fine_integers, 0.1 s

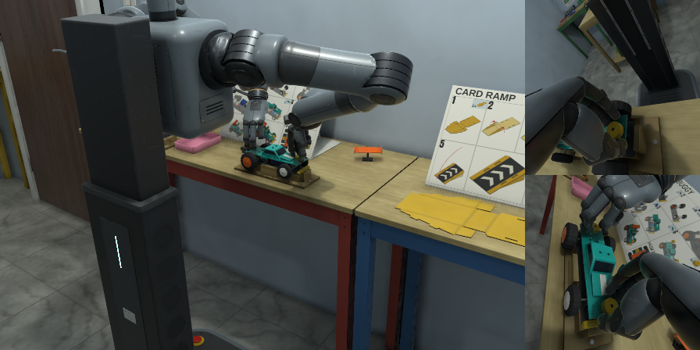R 416 -118 85, 1 1 -100, 57 82 2, 29, tips 17 24 124, 26 69 124, 6 70 124, -13 40 66. L 417 60 85, 0 -1 -100, 86 51 -1, 30, tips 17 -24 123, 26 -70 125, 6 -70 125, -13 -40 66. Base. Camera -785 -937 673, 71 57 -41, 61 -79 -4
41562,-11788,8504,9296,29925,282,2948,1678,2356,12356,2557,6944,12437,560,6964,12440,-1312,4019,6585,41675,6016,8523,15530,27303,-143,2981,1712,-2377,12312,2564,-7016,12456,560,-7000,12482,-1311,-4017,6611,0,0,0

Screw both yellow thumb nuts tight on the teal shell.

41696,-12049,8489,5274,30979,432,2941,1683,2336,12358,2518,6877,12435,560,6972,12437,-1311,4003,6660,41564,6008,8518,11703,29065,-304,2990,1752,-2377,12312,2580,-6973,12424,560,-7018,12450,-1329,-4007,6588,3,0,-6
